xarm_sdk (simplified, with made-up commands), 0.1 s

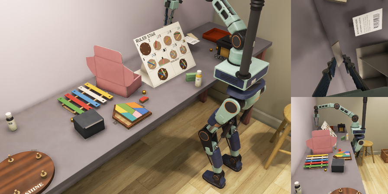R 696 -62 200, 6 17 -98, -100 2 -6, 28. Base. Camera -783 1586 1124, 59 -56 -59, -70 -72 -2
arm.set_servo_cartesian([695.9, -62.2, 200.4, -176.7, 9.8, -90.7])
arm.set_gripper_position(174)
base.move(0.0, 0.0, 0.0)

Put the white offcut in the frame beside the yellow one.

arm.set_servo_cartesian([686.5, -29.5, 242.8, -173.6, 10.0, -96.4])
arm.set_gripper_position(0)
base.move(-0.2, 0.2, 0.0)
